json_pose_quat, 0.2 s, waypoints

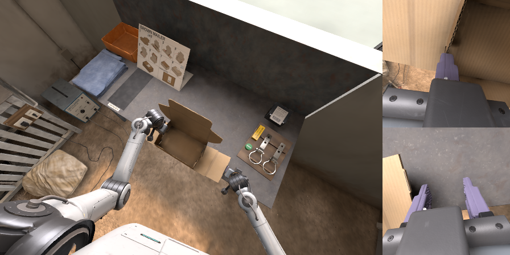R 357 -186 845, 33 -6 -94, -20 -98 -1, 56. L 436 296 884, 1 6 -100, -21 -98 -6, 0. Base. Camera 213 19 1730, 34 12 -93, 34 -94 0
{"right": {"position": [0.357, -0.186, 0.845], "rotation": [0.014, 0.980, -0.099, 0.172], "gripper": 0.056}, "left": {"position": [0.436, 0.296, 0.884], "rotation": [0.028, -0.994, 0.105, -0.003], "gripper": 0.000}, "base": [0.000, 0.000, 0.000]}

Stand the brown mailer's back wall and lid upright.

{"right": {"rotation": [0.015, 0.980, -0.100, 0.171]}, "left": {"position": [0.434, 0.293, 0.878], "rotation": [0.027, -0.994, 0.108, -0.001]}}
